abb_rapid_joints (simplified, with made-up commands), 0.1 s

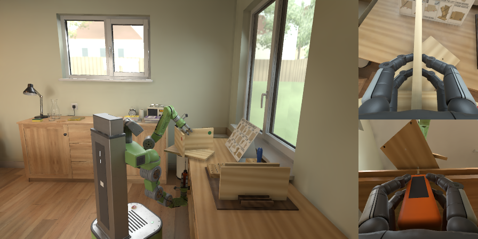R joints -10 11 21 33 -116 -151 -82, 497 -130 525, 2 -2 100, -71 -71 0, 28, tips 18 -21 144, 18 23 145, -18 27 146, -18 -24 145. L joints -42 74 71 11 52 -148 155, 519 -152 911, 59 -35 -73, -51 -86 0, 8, tips 18 10 145, 18 -14 146, -18 -14 145, -18 10 145. Torso joints 136. Base. Camera -709 -1262 1362, 69 69 -20, 71 -70 1
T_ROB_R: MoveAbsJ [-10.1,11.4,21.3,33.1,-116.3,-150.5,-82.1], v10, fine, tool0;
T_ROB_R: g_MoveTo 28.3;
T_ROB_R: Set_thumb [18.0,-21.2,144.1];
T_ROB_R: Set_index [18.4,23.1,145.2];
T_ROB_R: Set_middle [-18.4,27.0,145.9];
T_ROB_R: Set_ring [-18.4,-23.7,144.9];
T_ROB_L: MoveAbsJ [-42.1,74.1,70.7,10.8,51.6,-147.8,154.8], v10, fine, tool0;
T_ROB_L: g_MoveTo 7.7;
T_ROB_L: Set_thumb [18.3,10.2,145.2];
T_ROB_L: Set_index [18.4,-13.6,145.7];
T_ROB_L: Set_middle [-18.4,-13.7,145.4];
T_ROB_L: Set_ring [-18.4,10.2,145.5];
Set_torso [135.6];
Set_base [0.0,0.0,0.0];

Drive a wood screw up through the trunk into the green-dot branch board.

T_ROB_R: g_MoveTo 13.7;
T_ROB_R: Set_thumb [17.1,12.9,126.0];
T_ROB_R: Set_index [21.4,-25.9,113.2];
T_ROB_R: Set_middle [-15.4,-25.0,114.9];
T_ROB_R: Set_ring [-15.4,25.3,113.9];
T_ROB_L: MoveAbsJ [-42.1,72.8,76.1,7.5,53.8,-150.4,156.9], v300, fine, tool0;
T_ROB_L: g_MoveTo 0.0;
T_ROB_L: Set_thumb [18.3,-22.8,122.2];
T_ROB_L: Set_index [18.4,34.3,107.7];
T_ROB_L: Set_middle [-18.4,33.6,107.9];
T_ROB_L: Set_ring [-18.4,-35.8,107.5];
